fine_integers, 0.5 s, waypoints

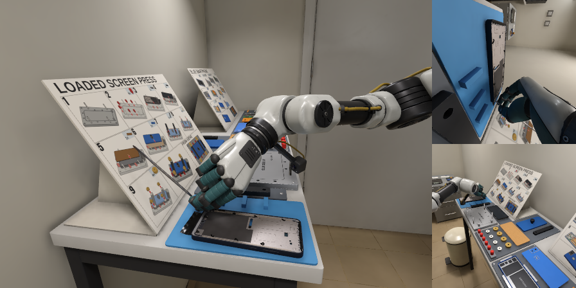R 575 -567 26, 62 -52 -59, 64 77 0, 0, tips 14 41 123, 23 52 125, 6 53 125, -10 43 56, -22 42 51. Base. Camera 731 -256 240, -51 -80 -31, -83 55 -6
57515,-56693,2613,7626,20902,-3826,0,1403,4098,12333,2341,5177,12506,577,5303,12454,-1000,4309,5554,-2178,4172,5082,0,0,0

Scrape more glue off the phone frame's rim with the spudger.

56905,-56942,2465,7631,20921,-3825,0,1798,5349,11941,2160,4469,12203,537,4770,12171,-1024,4254,5600,-2139,4171,5088,2,2,-1
